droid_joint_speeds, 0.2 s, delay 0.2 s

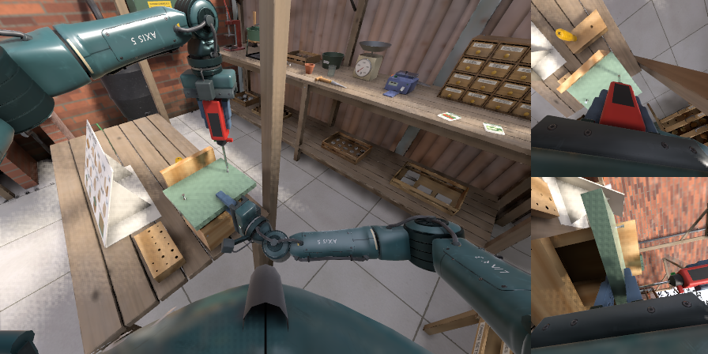R joints 52 20 -98 99 -54 -41 18, 457 124 211, 69 73 0, -1 2 100, 18. L joints 105 21 -94 65 -78 97 -140, 562 122 389, 1 -2 -100, -8 -100 1, 42. Torso joints 479. Base. Head 0 44. Camera 108 -1 631, 72 0 -69, 0 -100 0

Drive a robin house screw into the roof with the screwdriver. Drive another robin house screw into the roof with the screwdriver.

[0.00, 0.00, 0.00, 0.00, 0.00, 0.00, 0.00, 1.00, 0.00, 0.00, 0.00, -0.01, 0.00, 0.00, 0.00, 0.71, 0.000, 0.000, 0.000, 0.00, 0.00, 0.00]
